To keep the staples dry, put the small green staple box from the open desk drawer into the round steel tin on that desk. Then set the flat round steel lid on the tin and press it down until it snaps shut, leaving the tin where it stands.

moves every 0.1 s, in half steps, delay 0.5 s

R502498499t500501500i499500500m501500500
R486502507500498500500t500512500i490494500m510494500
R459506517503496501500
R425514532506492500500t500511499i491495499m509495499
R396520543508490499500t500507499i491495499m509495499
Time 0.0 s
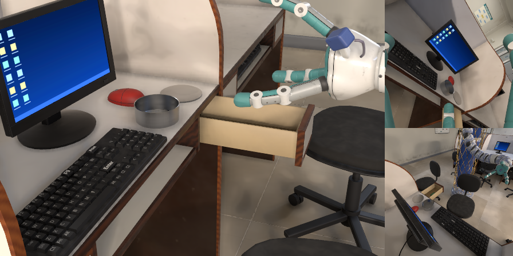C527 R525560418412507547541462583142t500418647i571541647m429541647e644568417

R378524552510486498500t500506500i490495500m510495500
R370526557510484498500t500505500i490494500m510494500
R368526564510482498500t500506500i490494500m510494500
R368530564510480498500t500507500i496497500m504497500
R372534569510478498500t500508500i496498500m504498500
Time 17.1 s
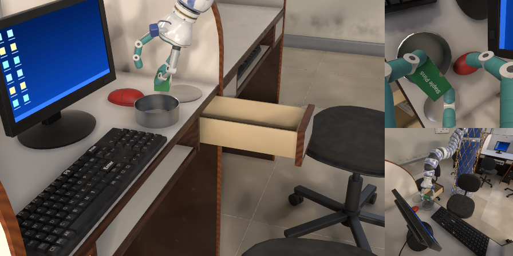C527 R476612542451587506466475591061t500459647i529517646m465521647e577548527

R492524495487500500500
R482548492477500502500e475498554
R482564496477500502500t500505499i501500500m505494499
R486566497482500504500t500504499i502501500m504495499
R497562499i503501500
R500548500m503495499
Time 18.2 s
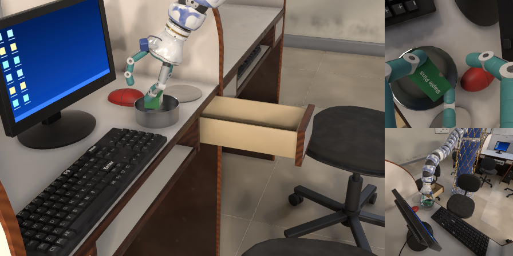C527 R471623541449586496468485594062t500459647i530517646m465521647e573549536

Ri506504502m500495500
Rt500502500i506504502
Ri504502501m500496500
Rt500501500i500500499m500498500
Rt500499500i498498499m500500499
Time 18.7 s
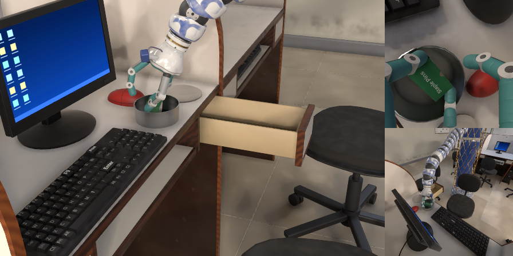C527 R471629541449586496468485594056t500460646i525514644m468522646e571549537

Rt500497500i499500499m498501499
Rt500495500i502501500m496502499
Rt500493500i508505501m494503500
Rt500493500m492503500
Rt500492500i506504501m491503500
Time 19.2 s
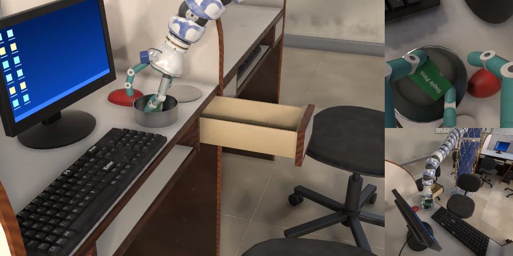C527 R471630541449586496468485594062t500459647i531518646m466522647e571549537

Rt500491500i503502500m490503500
Rt500491501i502501500m489504500
Rt500490501m488505500
Rt500490501m487505499
Rt500489501m487506499
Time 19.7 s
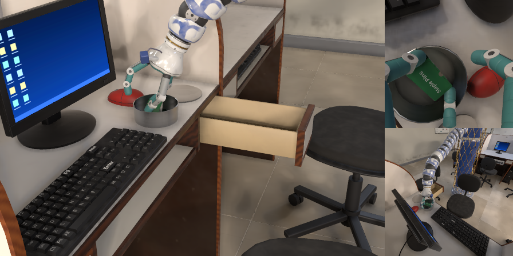C527 R471630541449586496468485594067t500458646i537521646m466521647e571549537

R503488497m487507499
R503470497t500488501m487508499e506490504
R503452497t500487501m487509500
R505442496m490509500
R506444498t500503500i497498500m505499501
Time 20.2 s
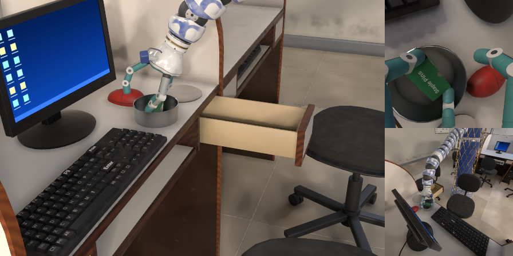C527 R471630541449586497468485594070t500457646i539522646m464519647e571548537

R502448499t500513499i491495498m516492499
R504464499t500518498i486492497m522488498
R503476501t500505500i503502500m504498500
Rm497502501
hold
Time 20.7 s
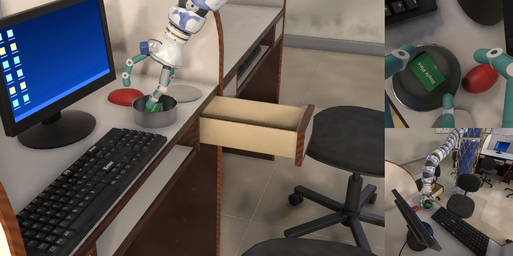C527 R471623541449586496468485594088t500445647i539522646m451527646e572548536

R502496499
hold
R504496505t500493500i506503501m494504500
R512496527503502501500t500481500i516509501m484510500
R525496557505504502500t500471500i526515500m474515500
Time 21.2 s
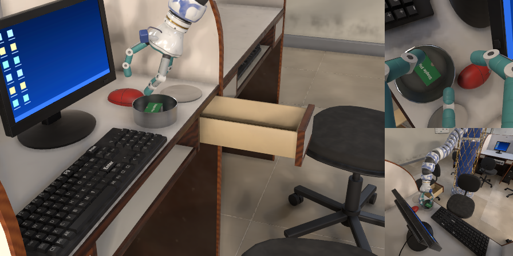C527 R471618541449586496468486594071t500456647i537522646m462522647e573547535

R538498590508508504500t500477500e533534526
R548500610510510503500e542534531
R551498624510512503500t500495499e543534535
R552498628512512504500e539534537
R553506623512512504500
R548518612512510504500
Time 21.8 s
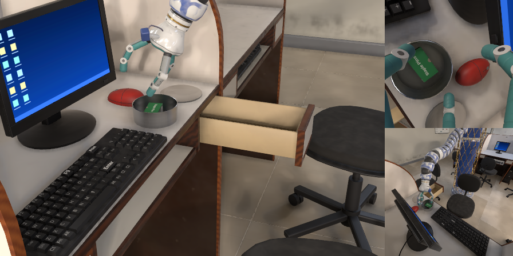C527 R473617546448586498469484594117t500433647i557533648m443533648e576550537

R537540582507508502500
R522558554
R512564526
R505556507
R504536500
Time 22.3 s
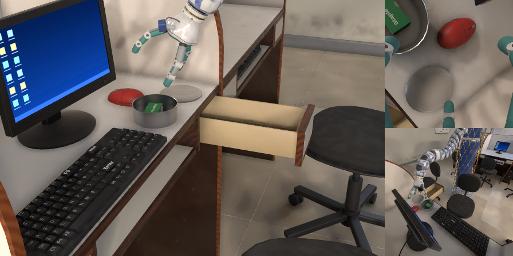C527 R482618568447584507476477595135t500424646i565538647m435538647e583556542

hold
hold
hold
hold
R504506499
